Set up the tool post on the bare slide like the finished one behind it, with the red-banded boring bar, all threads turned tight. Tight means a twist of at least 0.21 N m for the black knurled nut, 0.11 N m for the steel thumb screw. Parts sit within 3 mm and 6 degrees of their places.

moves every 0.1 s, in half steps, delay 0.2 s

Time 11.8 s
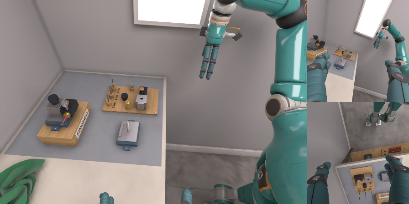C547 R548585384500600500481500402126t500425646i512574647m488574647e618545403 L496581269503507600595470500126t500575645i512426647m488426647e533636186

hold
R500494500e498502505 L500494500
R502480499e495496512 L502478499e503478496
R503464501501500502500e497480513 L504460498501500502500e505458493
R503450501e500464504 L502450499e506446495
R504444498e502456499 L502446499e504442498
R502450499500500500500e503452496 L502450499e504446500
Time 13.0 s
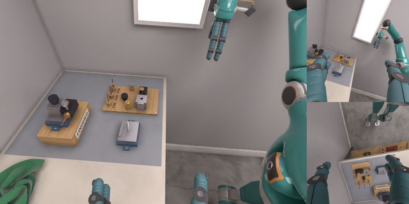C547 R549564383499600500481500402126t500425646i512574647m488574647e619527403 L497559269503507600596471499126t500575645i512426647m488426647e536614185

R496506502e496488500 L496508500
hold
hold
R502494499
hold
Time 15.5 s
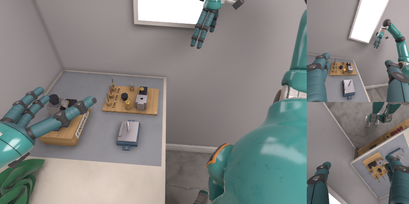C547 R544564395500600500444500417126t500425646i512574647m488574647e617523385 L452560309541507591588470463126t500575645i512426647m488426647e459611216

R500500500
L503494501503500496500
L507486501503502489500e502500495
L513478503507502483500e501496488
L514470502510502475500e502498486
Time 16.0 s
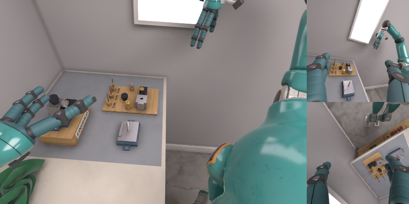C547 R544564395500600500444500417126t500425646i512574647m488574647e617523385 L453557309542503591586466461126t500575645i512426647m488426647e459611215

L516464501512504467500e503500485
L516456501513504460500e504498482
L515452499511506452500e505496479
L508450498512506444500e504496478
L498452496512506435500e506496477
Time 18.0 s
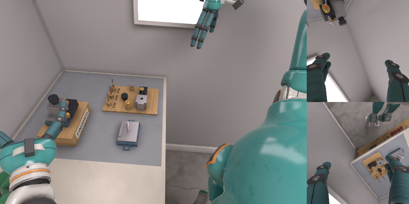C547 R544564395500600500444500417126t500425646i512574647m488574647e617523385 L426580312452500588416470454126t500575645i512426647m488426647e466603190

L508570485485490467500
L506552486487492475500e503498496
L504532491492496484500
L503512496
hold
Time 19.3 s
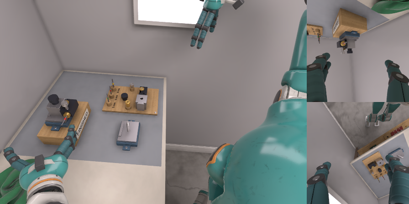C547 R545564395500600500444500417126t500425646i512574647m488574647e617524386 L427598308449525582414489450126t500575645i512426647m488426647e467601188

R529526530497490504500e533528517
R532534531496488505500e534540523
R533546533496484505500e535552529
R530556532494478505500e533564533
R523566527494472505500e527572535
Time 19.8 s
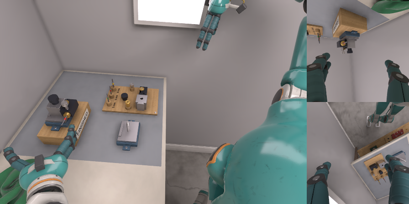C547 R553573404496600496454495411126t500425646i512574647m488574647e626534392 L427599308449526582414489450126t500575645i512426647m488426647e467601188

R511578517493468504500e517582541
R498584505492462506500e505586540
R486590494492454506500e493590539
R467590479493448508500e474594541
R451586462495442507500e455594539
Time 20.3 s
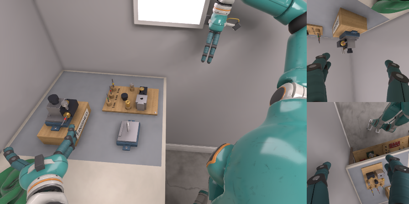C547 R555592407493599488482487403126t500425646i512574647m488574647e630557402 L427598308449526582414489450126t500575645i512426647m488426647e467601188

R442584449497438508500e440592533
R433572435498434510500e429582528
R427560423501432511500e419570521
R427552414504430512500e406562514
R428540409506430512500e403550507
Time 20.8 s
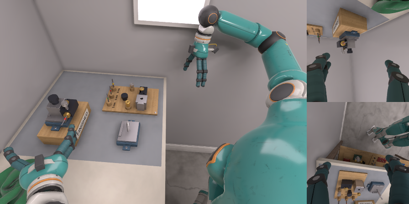C547 R541613393494598480540484410126t500425646i512574647m488574647e612581411 L427598308449525582414489450126t500575645i512426647m488426647e467601188

R436530405507430514500e403538500
R444522408509434513500e407526494
R453516414511440512500e411518489
R462510421510446511500e418510486
R471508430509452509500e431506484
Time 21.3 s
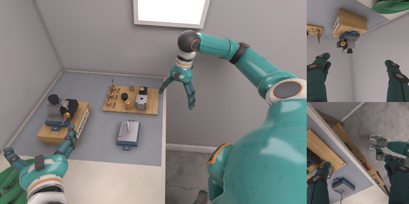C547 R522623366494599485591499458126t500425646i512574647m488574647e585590411 L427598308449525582414489450126t500575645i512426647m488426647e467601188

R478502439509460509500e443500484
R485502454506468508500e455500487
R490502467505478504500e469500491
R495502482504488503500
R497500495
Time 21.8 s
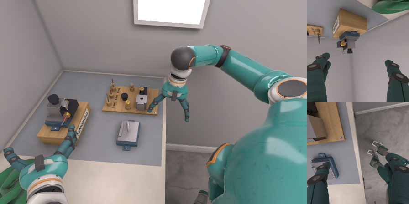C547 R517624352492599490599507490126t500425646i512574647m488574647e570591407 L427599308449526582414489450126t500575645i512426647m488426647e467601188

hold
R500500500
hold
R498498501t500503500i500497500m500497500 L500500500499498498500t500497500i500504500m500503500
R489492510505500497500t500512500i500489500m500489500e491478500 L512496501497494490500t500488500i500512500m500512500
R475484522512500496500i500488500m500488500e481454498 L524490503495490478500t500488500i500512500m500512500
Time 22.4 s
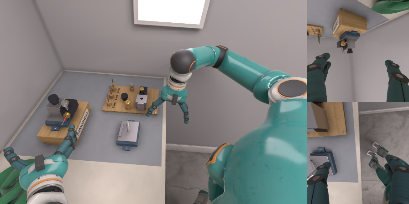C547 R516624350491599491599508493126t500425646i512574647m488574647e569591406 L427598308449526582414489450126t500575645i512426647m488426647e466601188

R457474535521502496500t500510499i500489499m500489499e471428497 L539486505494482462500t500490500i500511500m500511500
R445468546528504493500t500507499i500490499m500490499e458410488 L553484507491474453500t500493500i500511500m500511500
R441464551529504492500t500506500i500489500m500489500e455404478 L559480506490468449500t500494500i500511500m500511500
R441464551530504493500t500506500i500488500m500488500e458406470 L558480504489466452500t500494500i500511500m500511500
R441464551530504493500t500506500i500487500m500487500e459410465 L547482503489470461500t500494500i500511500m500511500
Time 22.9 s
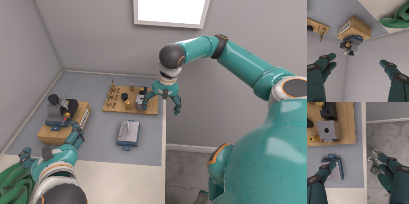C547 R506618359497600508600504493100t500440645i512557646m488557646e560571404 L437596309447546572424512436100t500560646i512444647m488443647e458597201

R441466551530504493500t500507500i500489500m500489500e459422460 L535490502492478471500t500493500i500511500m500511500
R453472540522502495500t500508500i500495500m500495500e467448465 L518496500496488484500t500492500i500511500m500511500
R467478528514500497500t500509500i500496500m500496500e481464476 Lt500491500i500512500m500512500
R481488516t500509500e494476488 L500500500t500491500i500512500m500512500
R488492508t500501500i500496500m500496500e499484494 Lt500491500i500512500m500512500
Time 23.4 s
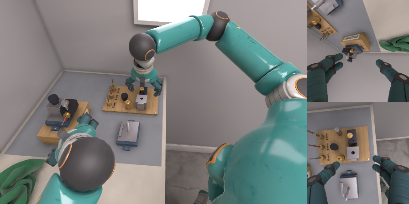C547 R491610373504595532600499491075t500450646i512542647m488542647e551553395 L446593309450564558443526422073t500550646i512460647m488459647e453593215

R496498505501500502500t500510499i500488499m500488499e502494499 Lt500492500i500506500m500507500
R498498501t500503500i500500501m500500501e502496499 Lt500489500i500506500m500506500
R500500500t500511499i500495499m500495499 Lt500488500i500504500m500504500
Rt500499500i500506500m500506500 Lt500488500
Lt500493498i500508498m500508498
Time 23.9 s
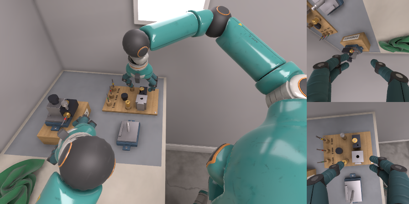C547 R489608375503594534600500491059t500460645i512536647m488536647e551551394 L446593310450564558443526422044t500534646i512473647m488473647e453593215

Lt500497500i500501500m500501500
R500502500 Lt500498500
R500514500
R498530501
R498550501499500498500
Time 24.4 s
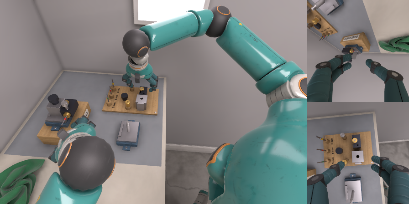C547 R489609375503594534600500491064t500459645i512540646m488540646e551551394 L446593310450564558443526422034t500527646i512476647m488476647e453593215

R498564501497500499500
R498568505
R499562512498498501500
R500552513
R500540513500500500500
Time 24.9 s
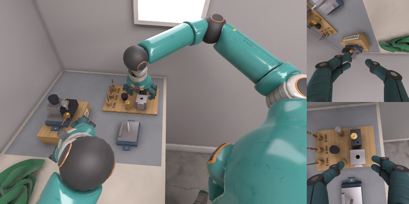C547 R489624375503595533600499491064t500459645i512540646m488540646e550560396 L446593310450564558443526422034t500526646i512475647m488475647e453593215

R501528511
R501518506e501502502
hold
R500502500
hold
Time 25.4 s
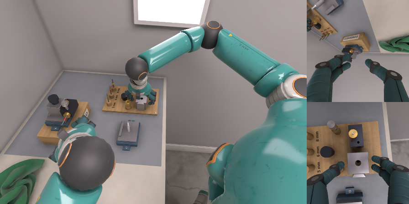C547 R489633378504595532600499491064t500459645i512540646m488540646e550563396 L446593310450564558443526422034t500526646i512475647m488475647e453593215

hold
Rt500503500i500497500m500497500
Rt500512500i500488500m500488500
hold
Rt500512500i500488500m500488500
Rt500502500i500498500m500498500
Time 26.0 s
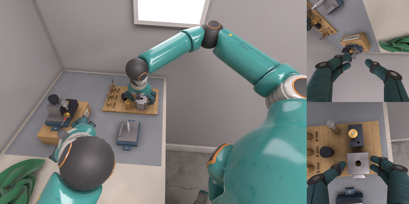C547 R489633378503595532600499491046t500469645i512532646m488532646e550563396 L446593310450564558443526422034t500526646i512475647m488475647e453593215

Rt500513497i500490498m500490498
Rt500525491i500481495m500481495
Rt500531487i500475492m500475492
hold
Rt500532486i500473491m500473491
Rt500532487
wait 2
R500490500
R500480500499506503500
R500468500497538517500
R500460496499572532500
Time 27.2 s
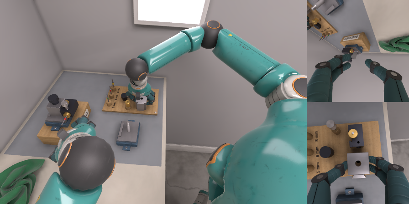C547 R489633378504595532600499491042t500471645i512530646m488530646e550563397 L446593310450564558443526422034t500526646i512475647m488475647e453593215

R500456491497590538500
R498460487492592538500e511484503
R496468484491594536500e511486503
R495474482490596537500e508490503
R494476476489596535500e505494502
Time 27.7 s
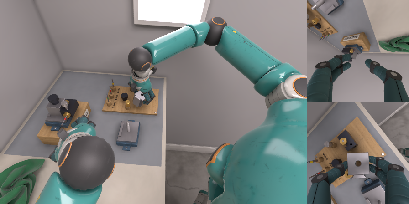C547 R488624376497596527566522428042t500472645i512530646m488530646e554560398 L446593310450564558443526422034t500526646i512475647m488475647e453593215

R495478473488594533500e503496501
R493480470485594532500e500498500
R493482470484596531500e499494498
R493480470482596530500e499494498
R493480468482594530500e499496498
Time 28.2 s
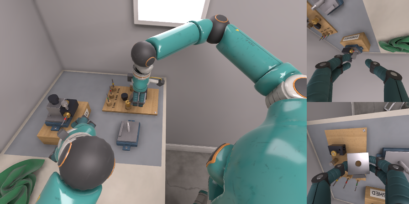C547 R486619369489597521467516407041t500472645i512530646m488530646e554559398 L446593310450564558443526422034t500526646i512475647m488475647e453593215

R493482468479596529500e496498497
R493480468478596527500e496498497
R493482470476596524500e496498497
R493480470474594524500e498494496
R493482470473594523500e495496496
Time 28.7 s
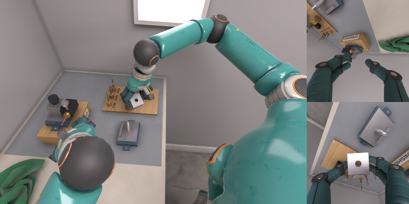C547 R484615361482597515409489460042t500471645i512530646m488530646e553559398 L446593310450564558443526422034t500526646i512475647m488475647e453593215

R493482470471594522500e496498497
R493482470470596520500e496498497
R493480470470596520500e495496496
R493480468467594519500e495496496
R493484470465594516500e494500496
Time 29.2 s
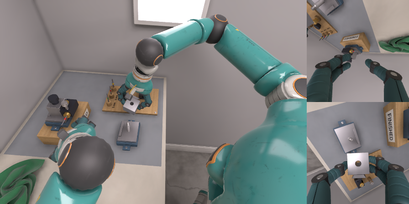C547 R482611352473596509423474558041t500471645i512530646m488530646e552558397 L446593310450564558443526422034t500526646i512475647m488475647e453593215

R494484471463594515500e493500495
R495486473464590514500e496500497
R496494479470572511500e496504497
R498506487479550506500e498508501
R499508494488526504500e497506499
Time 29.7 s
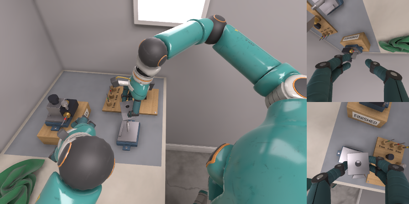C547 R480609344467594502494495600041t500471645i512530646m488530646e551559396 L446593310450564558443526422034t500526646i512475647m488475647e453593215

R501504497e500502500
R502500499
hold
hold
hold
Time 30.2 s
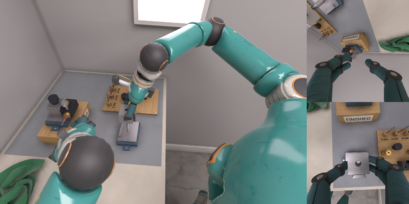C547 R479611344466594501505500600041t500472645i512530646m488530646e551561397 L446593310450564558443526422034t500526646i512475647m488475647e453593215

hold
hold
R502494499
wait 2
R504494494500502500500
R503494489497502499500
R503500487
R501506488496500500500
R501518493
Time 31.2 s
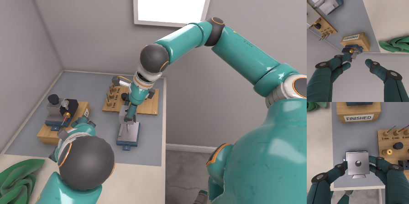C547 R480611342466594501506502600041t500472645i512530646m488530646e550561396 L446593310450564558443526422034t500526646i512475647m488475647e453593215

R501528497
R502536499
R500538500
R502538499
R502532499
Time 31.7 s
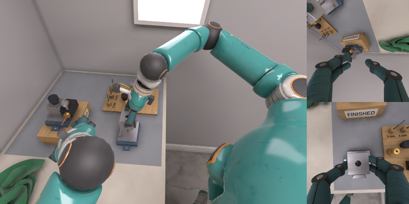C547 R480619341466594499506503600041t500472645i512530646m488530646e549566397 L446593310450564558443526422034t500526646i512475647m488475647e453593215

R502522499e497508499
R502512499e500502500
R500504500e499500498
Re499498498
hold
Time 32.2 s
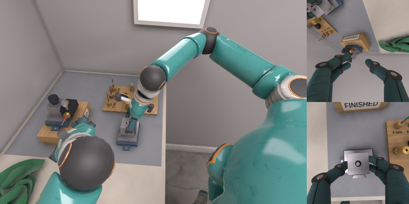C547 R480627341466594499506503600041t500472645i512530646m488530646e549569397 L446593310450564558443526422034t500526646i512475647m488475647e453593215

hold
hold
R500498500t500517495i500486497m500486497
Rt500501500i500499500m500499500
Rt500499500i500501500m500501500
Rt500498500i500503500m500503500 L500500500
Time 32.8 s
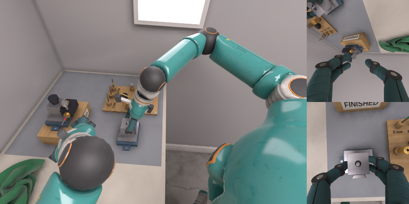C547 R480627341466594499506503600042t500471645i512530646m488530646e549570397 L446593310450564558443526422034t500526646i512475647m488475647e453593215

Rt500497500i500504500m500503500
Rt500492500i500507500m500507500
Rt500492500i500505500m500506500
Rt500494500m500504500
R502500499
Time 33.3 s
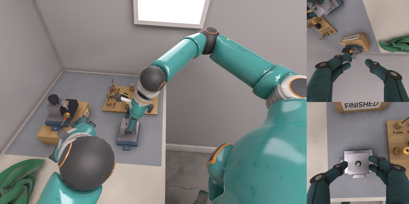C547 R479627341466594499506503600054t500465645i512536647m488536647e549569397 L446593310450564558443526422034t500526646i512475647m488475647e453593215

Ri500501500
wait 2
R500498500
hold
R500494500
R500486500
R500472500504492498500
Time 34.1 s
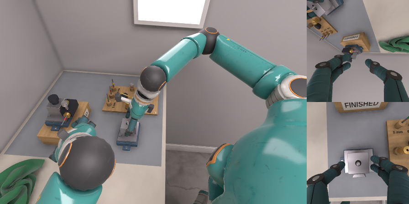C547 R480626341466594499506503600061t500461645i512538647m488538647e549569397 L446593310450564558443526422034t500526646i512475647m488475647e453593215

R499456503507480496500
R497450508515456494500
R496458518522430491500
R492470533526414489500
R489486548528406488500e508484503
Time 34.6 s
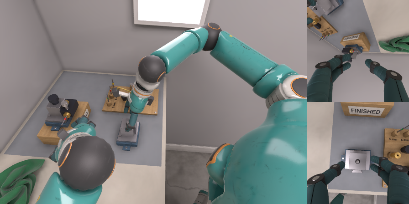C547 R479617342469595499481495598061t500461645i512538647m488538647e549563396 L446593310450564558443526422034t500526646i512475647m488475647e453593215

R487498558525404487500
R485504562523404488500
R485508564521404489500
R486506565519404488500
R485506566516402487500
